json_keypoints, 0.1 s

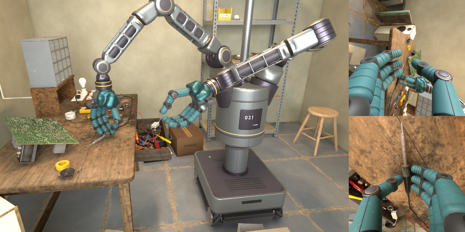R 264 -883 798, 0 0 -100, -58 -82 0, 26, tips 0 -28 231, 37 26 234, 0 26 234, -37 27 235. L 494 -573 952, 29 -87 -40, 12 -38 92, 31, tips 0 31 232, 37 -28 235, 0 -28 235, -37 -28 234. Camera 1512 -675 1347, -92 12 -36, 13 99 0
{"right": {"points": [264.2, -883.3, 918.3, 276.9, -864.6, 798.2, 250.6, -902.0, 798.3], "thumb": [0.0, -27.5, 231.3], "index": [36.8, 25.9, 234.1], "middle": [0.0, 26.5, 233.9], "ring": [-36.8, 26.5, 234.6]}, "left": {"points": [459.1, -468.8, 1000.3, 496.7, -582.8, 975.1, 490.5, -563.4, 928.8], "thumb": [0.0, 30.7, 231.6], "index": [36.8, -27.7, 234.5], "middle": [0.0, -28.1, 234.6], "ring": [-36.8, -27.5, 234.4]}}

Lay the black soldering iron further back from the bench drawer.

{"right": {"points": [263.3, -880.8, 953.0, 281.0, -855.0, 833.0, 244.8, -906.4, 833.1], "thumb": [0.0, -38.1, 231.3], "index": [36.9, 35.8, 234.1], "middle": [0.0, 36.0, 233.9], "ring": [-36.9, 36.1, 234.6]}, "left": {"points": [458.9, -468.2, 1000.8, 496.5, -582.2, 975.6, 490.2, -562.9, 929.3], "thumb": [0.0, 30.0, 231.7], "index": [36.9, -27.6, 234.6], "middle": [0.0, -28.7, 234.0], "ring": [-36.9, -27.5, 235.1]}}
